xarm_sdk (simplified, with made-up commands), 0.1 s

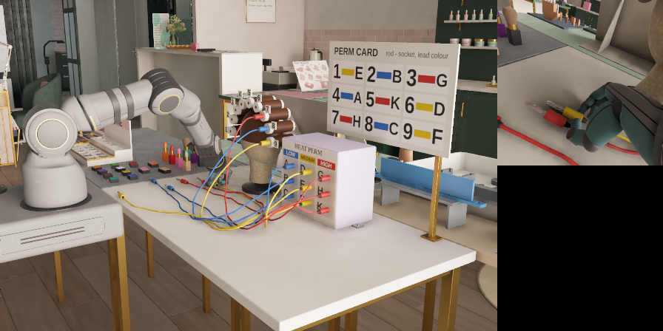R 605 247 0, -10 46 -88, 99 12 -5, 2, tips 15 28 90, 15 48 91, 6 37 59. Base. Camera -203 -1170 486, 53 81 -25, 83 -55 0
arm.set_servo_cartesian([605.0, 246.6, 0.3, -176.7, -28.0, 95.3])
arm.set_gripper_position(23)
arm.move_thumb(14.7, 27.7, 89.9)
arm.move_index(15.4, 48.2, 91.1)
arm.move_middle(5.6, 36.8, 59.1)
base.move(0.0, 0.0, 0.0)

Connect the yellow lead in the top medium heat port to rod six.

arm.set_servo_cartesian([605.1, 246.5, 0.2, -176.7, -28.0, 95.3])
arm.set_gripper_position(0)
arm.move_thumb(16.7, 42.7, 81.9)
arm.move_index(18.4, 33.7, 82.1)
arm.move_middle(5.6, 36.8, 56.4)
base.move(0.1, 0.0, 0.0)
